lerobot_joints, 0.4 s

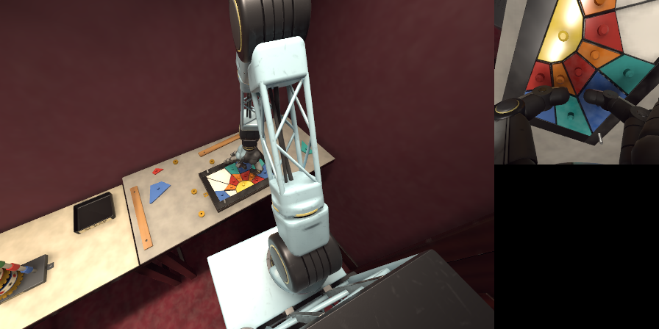R joints 1 31 -8 130 15 19 -55, 545 -68 912, 1 1 -100, 84 54 2, 19, tips 0 -22 158, 30 125 156, 0 20 160, -30 125 157. Torso joints 561. Base. Head -24 52. Camera 9 173 1706, 57 -25 -79, -40 -92 0
{"j1.pos": 1.4, "j2.pos": 30.8, "j3.pos": -8.1, "j4.pos": 129.8, "j5.pos": 14.7, "j6.pos": 19.5, "j7.pos": -54.6, "grip.pos": 13, "thumb_x.pos": 0.0, "thumb_y.pos": -22.5, "thumb_z.pos": 157.8, "index_x.pos": 30.3, "index_y.pos": 125.0, "index_z.pos": 156.5, "middle_x.pos": 0.0, "middle_y.pos": 20.3, "middle_z.pos": 159.8, "ring_x.pos": -30.3, "ring_y.pos": 125.0, "ring_z.pos": 156.6, "t1.pos": 560.9, "forward.pos": 0.0, "left.pos": 0.0, "turn_left.pos": 0.0, "pan.pos": -23.6, "tilt.pos": 51.8}

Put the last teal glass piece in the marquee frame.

{"j1.pos": 13.9, "j2.pos": 32.1, "j3.pos": -7.2, "j4.pos": 124.8, "j5.pos": 12.1, "j6.pos": 23.1, "j7.pos": -63.3, "grip.pos": 13, "thumb_x.pos": 0.0, "thumb_y.pos": -22.2, "thumb_z.pos": 157.9, "index_x.pos": 30.3, "index_y.pos": 124.9, "index_z.pos": 156.6, "middle_x.pos": 0.0, "middle_y.pos": 20.2, "middle_z.pos": 159.9, "ring_x.pos": -30.3, "ring_y.pos": 125.1, "ring_z.pos": 156.5, "t1.pos": 560.9, "forward.pos": 0.0, "left.pos": 0.0, "turn_left.pos": 0.0, "pan.pos": -23.6, "tilt.pos": 51.8}
